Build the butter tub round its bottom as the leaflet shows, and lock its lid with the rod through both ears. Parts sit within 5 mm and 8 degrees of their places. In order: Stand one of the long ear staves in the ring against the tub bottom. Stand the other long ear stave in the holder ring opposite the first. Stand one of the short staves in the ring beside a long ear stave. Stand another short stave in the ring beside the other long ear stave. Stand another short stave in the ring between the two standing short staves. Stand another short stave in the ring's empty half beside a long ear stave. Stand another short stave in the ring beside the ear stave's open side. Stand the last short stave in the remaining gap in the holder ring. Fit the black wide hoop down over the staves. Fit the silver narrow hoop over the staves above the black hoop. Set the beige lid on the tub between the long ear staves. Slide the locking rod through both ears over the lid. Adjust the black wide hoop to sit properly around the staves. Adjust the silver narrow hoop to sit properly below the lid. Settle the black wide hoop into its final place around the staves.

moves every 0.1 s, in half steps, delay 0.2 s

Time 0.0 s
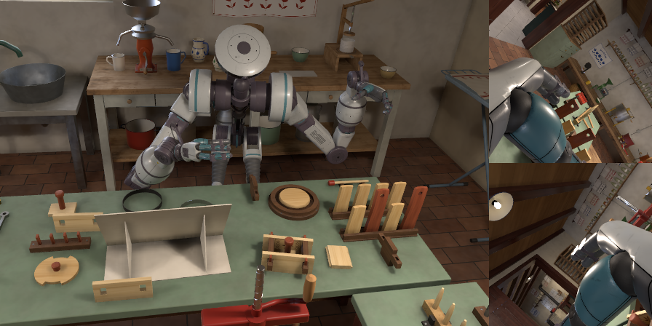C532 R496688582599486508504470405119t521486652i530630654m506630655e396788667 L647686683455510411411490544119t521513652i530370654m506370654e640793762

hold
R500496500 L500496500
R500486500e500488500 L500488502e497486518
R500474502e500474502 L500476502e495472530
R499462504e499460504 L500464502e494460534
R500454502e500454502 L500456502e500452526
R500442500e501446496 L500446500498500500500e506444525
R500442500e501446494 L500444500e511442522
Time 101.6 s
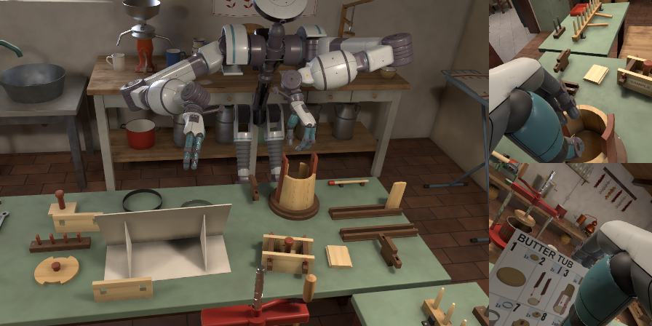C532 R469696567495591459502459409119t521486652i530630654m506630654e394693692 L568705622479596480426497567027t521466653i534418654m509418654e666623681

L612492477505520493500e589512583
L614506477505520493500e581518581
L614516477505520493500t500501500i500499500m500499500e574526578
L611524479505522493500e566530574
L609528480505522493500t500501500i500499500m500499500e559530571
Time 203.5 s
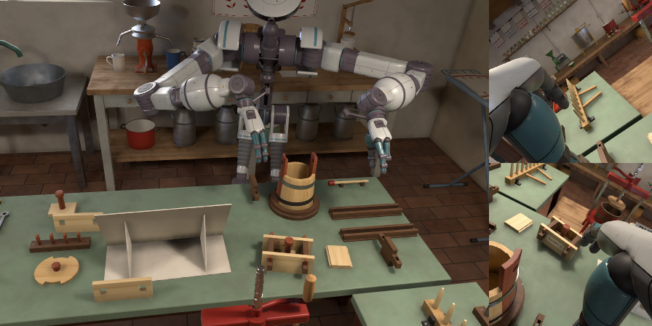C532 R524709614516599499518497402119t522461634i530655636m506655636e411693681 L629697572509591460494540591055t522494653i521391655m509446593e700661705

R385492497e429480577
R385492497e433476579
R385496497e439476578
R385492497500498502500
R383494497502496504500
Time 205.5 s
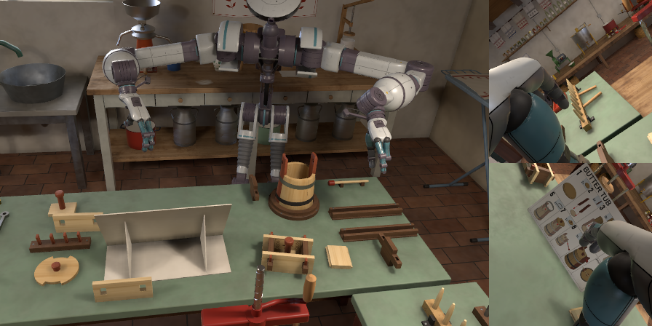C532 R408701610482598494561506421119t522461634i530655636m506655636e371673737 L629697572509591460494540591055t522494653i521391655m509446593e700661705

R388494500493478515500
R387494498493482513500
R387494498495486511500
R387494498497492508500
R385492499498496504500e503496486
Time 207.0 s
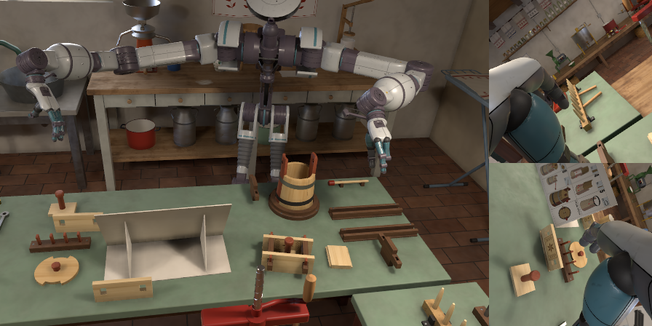C532 R321696608473594481576508435119t522461634i530655636m506655636e377666719 L629697572509591461494540591055t522494653i521391655m509446593e700661705

hold
hold
hold
Ri499499501m500499500
R500500498t500505505i497494506m500480506
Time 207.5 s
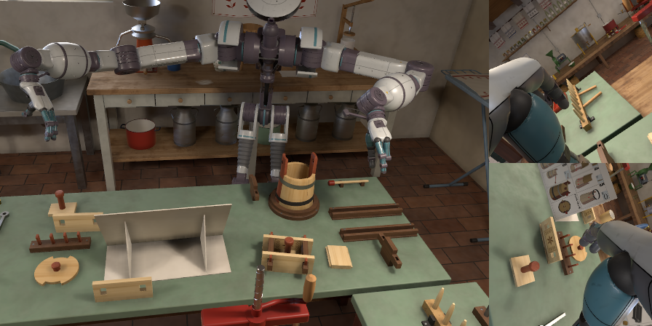C532 R319695608471594481575510434119t522461634i530655636m506655636e378665717 L629697572509591460494540591055t522494653i521391655m509446593e700661705

Rt500512511i494485512m500438501
Rt499519514i493484512m502410474
Rt498521513i494484510m503423455
Rt502515508i497486507
Rt503508504
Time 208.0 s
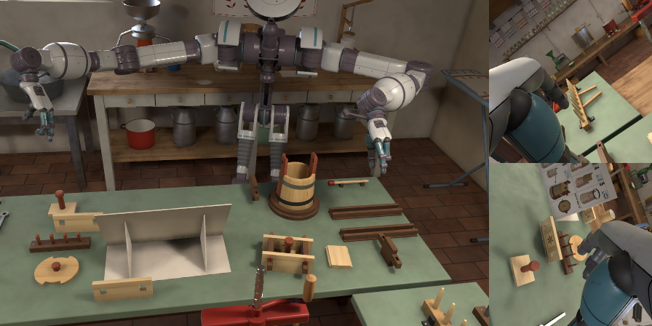C532 R319695608471594482575510434105t520478648i523639648m507567617e378665717 L629697572509591460494540591055t522494653i521391655m509446593e700661705

Rt501503501m500497492
Rm500499495
Rt499500500m500499496
hold
B500499501
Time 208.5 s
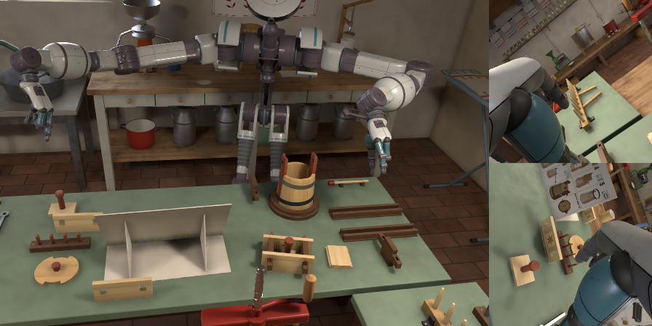C532 R319695608471594482575510434085t522487652i522629653m509555594e378665717 L629697572509591460494540591055t522494653i521391655m509446593e700661705

B500496504
B500491509
B500486514
B500482518
B500478521
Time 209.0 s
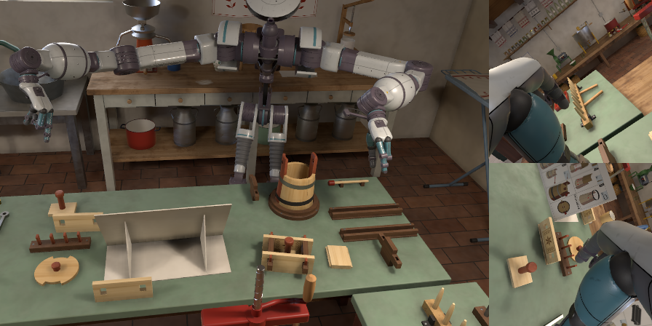C532 R320695605471594481576510436086t522486652i522629653m509554593e377665716 L631697574510591461492540591055t522494653i521391655m509446593e699661707

B500474525
B500471529
B500468532
B501465535
B501462537
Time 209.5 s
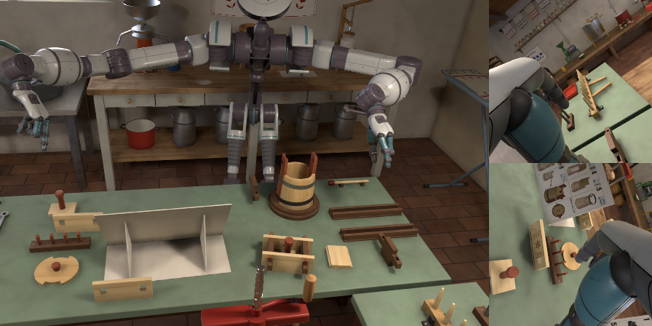C532 R323695585473594478582510443086t522486652i522629653m509554593e369665700 L635697584514591462484540590055t522494653i521391655m509446593e691661724

B501461539
B501460539
B501459540
B501458541
B501459541
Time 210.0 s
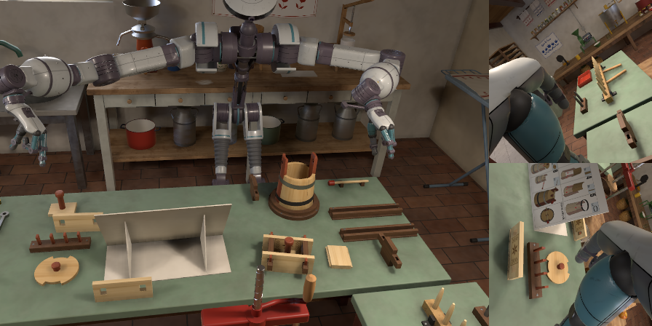C532 R330695561476594475588510453086t522486652i522629653m509554593e363665683 L640697598518591464473540587055t522494653i521391655m509446593e680661741

B501460541
B501461539
B500462538
B500464535
B500467533
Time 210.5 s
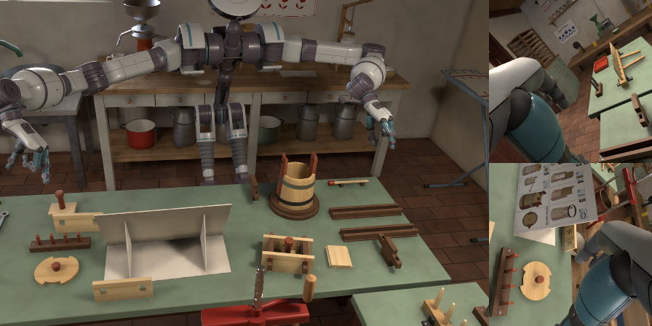C532 R344695532480594472594510467086t522486652i522629653m509554593e357665655 L644697616523591467460540582055t522494653i521391655m509446593e660661765

B501470530
B501473527
B500476523
B500480519
B500485515
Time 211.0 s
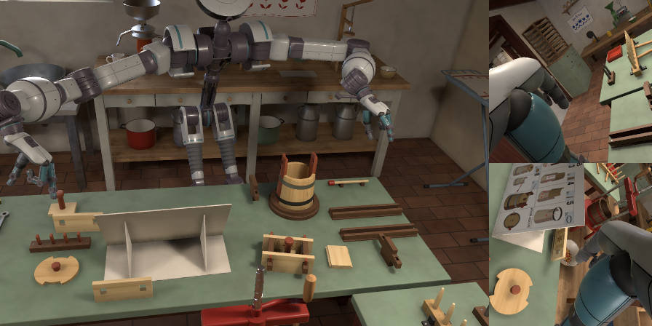C532 R354695515483594470597510476086t522486652i522629653m509554593e356665641 L645697627527591469452540578055t522494653i521391655m509446593e648661777

B500489511
B500494506
hold
hold
hold
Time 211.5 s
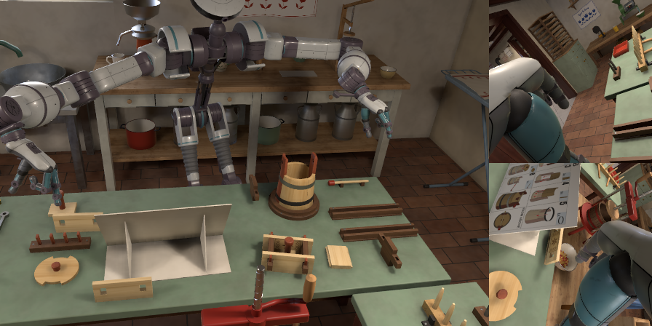C532 R359695508484594470598510480086t522486652i522629653m509554593e356665632 L645697632528591470449540576055t522494653i521391655m509446593e641661782

hold
hold
hold
hold
hold
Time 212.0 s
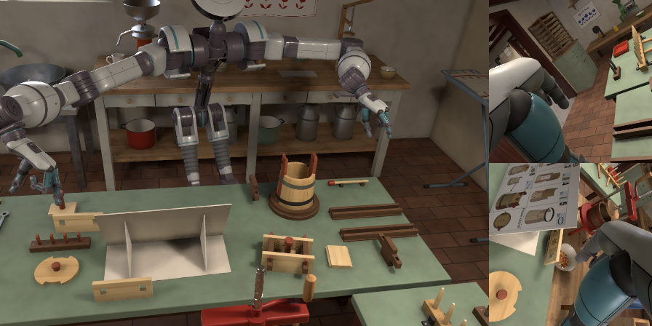C532 R359695509484594470598510480086t522486652i522629653m509554593e356665632 L645697632528591470449540576055t522494653i521391655m509446593e641661782

hold
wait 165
R500506500
R500532500
R501560498t500502501i500498501
R501568498
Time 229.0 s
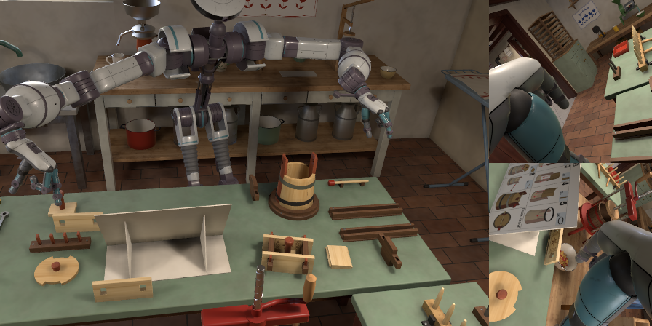C532 R359695508484594470598510480086t522486652i522629653m509554593e355665632 L646697632528591470449540576055t522494653i521391655m509446593e641661782

R501558498i500496501
R500546500t500503501i500497501
R502540501t500507502i500497501
R502538501500498500500t500504501
R502540501i500499500
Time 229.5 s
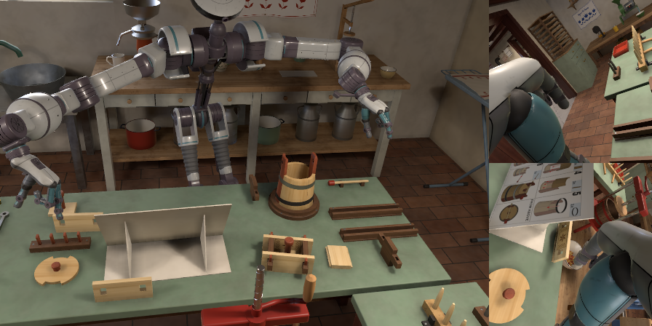C532 R359709508484594470597510480080t522488652i522623655m509554593e354671634 L645697632528591470449540576055t522494653i521391655m509446593e641661782

R501540498t500505501i500494501m500500498
R501540498t499501500i499499500m499500500
R501538498t499503499i499497499m500500501
R502540501t500503499m500500501
R502540501t500506499i500498499
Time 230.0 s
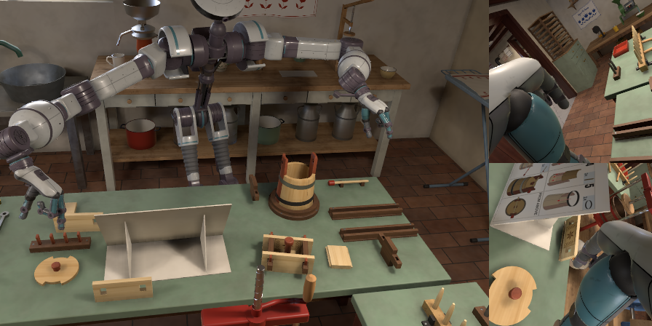C532 R360720508484594470598510481072t522495654i521620655m508554592e355676634 L645697632528591470449540576055t522494653i521391655m509446593e641661782

R503540499t500504500i500496500
R501540498t500505500i501494500e502508501
R501540498t500505500
R500538500i500495500
R502538501t500505500i500494500
